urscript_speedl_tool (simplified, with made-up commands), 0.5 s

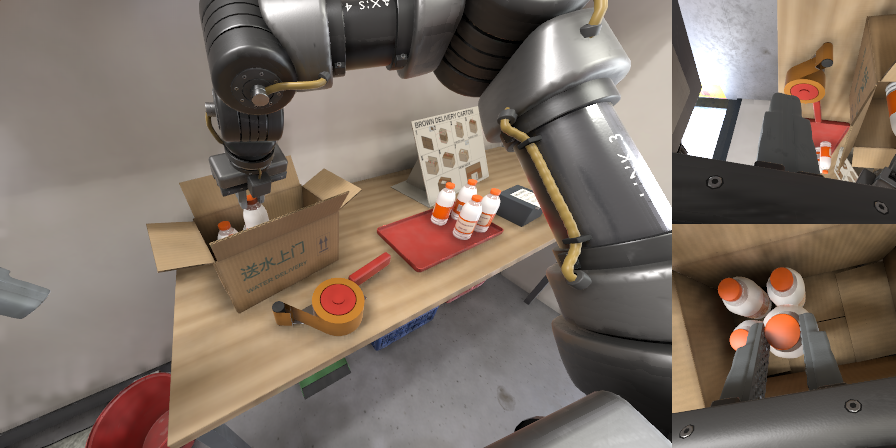R -169 245 397, -30 86 41, 81 0 59, 25. L -263 167 113, 48 87 14, -28 0 96, 0. Base. Head -17 38. Camera 466, 0 61 79, 100 0 0

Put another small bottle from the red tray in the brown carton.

right: speedl(in_tool([-0.067, -0.001, 0.119, 0.00, 0.00, 0.00]), a=5)
right: rq_move(147)
left: speedl(in_tool([0.000, 0.000, 0.000, 0.00, 0.00, 0.00]), a=5)
left: rq_move(255)
set_base([0.000, 0.000, 0.000])
set_head([0.00, 0.00])
